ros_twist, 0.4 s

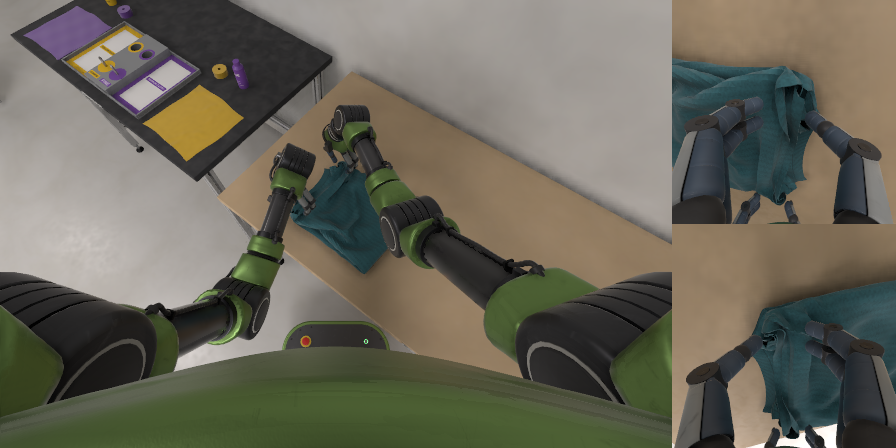R 673 -19 61, -6 -15 -99, -64 -76 16, 47, tips 0 -33 145, 12 31 147, -12 31 147. L 522 111 61, -14 -17 -98, 62 75 -22, 46, tips 0 32 146, 12 -31 147, -12 -31 146. Base. Head 0 66. Camera 94 1 879, 40 0 -91, 0 -100 0

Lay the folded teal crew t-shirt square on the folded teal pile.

right_twist: {linear: {x: 0.002, y: 0.010, z: 0.032}, angular: {x: 0.26, y: -0.11, z: 0.00}}
right_gripper: {position: 0.047}
right_thumb: {thumb_x: 0.000, thumb_y: 0.000, thumb_z: 0.000}
right_index: {index_x: 0.000, index_y: 0.000, index_z: 0.000}
right_middle: {middle_x: 0.000, middle_y: 0.000, middle_z: 0.000}
left_twist: {linear: {x: 0.015, y: 0.003, z: 0.031}, angular: {x: 0.27, y: -0.24, z: 0.00}}
left_gripper: {position: 0.047}
left_thumb: {thumb_x: 0.000, thumb_y: 0.000, thumb_z: 0.000}
left_index: {index_x: 0.000, index_y: 0.000, index_z: 0.000}
left_middle: {middle_x: 0.000, middle_y: 0.000, middle_z: 0.000}
cmd_vel: {linear: {x: 0.000, y: 0.000}, angular: {z: 0.000}}
head: {pan: 0.00, tilt: 0.00}
